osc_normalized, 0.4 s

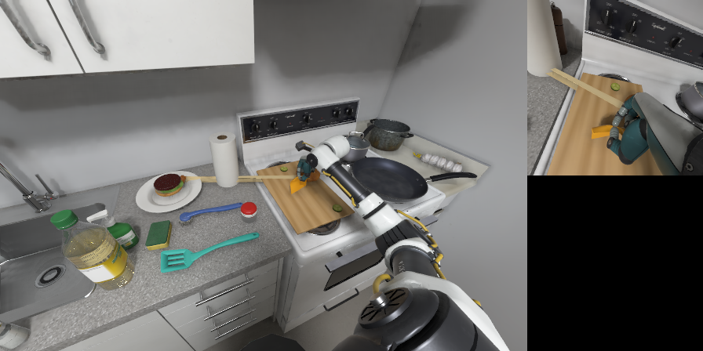R 505 -511 98, 8 28 -96, 87 -49 -7, 0, tips 17 35 106, 19 51 108, 6 45 63, -10 43 56, -22 42 51. Base. Head -33 37. Camera 72 -54 589, 66 -43 -61, -54 -84 1

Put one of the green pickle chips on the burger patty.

[0.016, 0.436, 0.223, -0.009, -0.043, -0.215, 1.00, -0.001, 0.020, -0.007, 0.006, -0.014, -0.013, 0.000, 0.000, 0.000, 0.000, 0.000, 0.000, 0.000, 0.000, 0.000, 0.000, 0.000, 0.000, 0.000, 0.000]
